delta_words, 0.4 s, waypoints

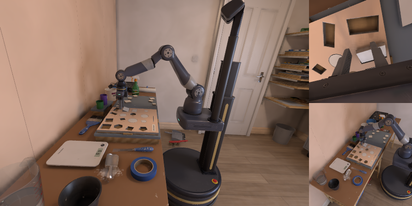R -212 383 950, 0 100 0, 1 0 100, 42. Base. Camera 484, 2 34 94, 100 -7 0

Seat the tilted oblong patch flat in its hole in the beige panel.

R left 7 down 17 away 19 ccw 2 B500500500
